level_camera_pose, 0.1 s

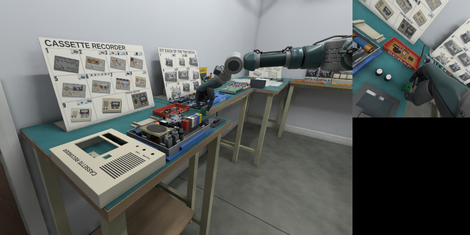R 130 214 742, -1 100 -1, -79 0 61, 15, tips 15 25 124, 15 68 125, 6 43 74, -10 40 66, -22 39 60. Base. Camera 253, 1 34 94, 100 -3 0
R533554435499600499421500561015t500500500i500500500m500500500r500500500l500500500 B500500500

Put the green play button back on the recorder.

R533555435499600499421500561015
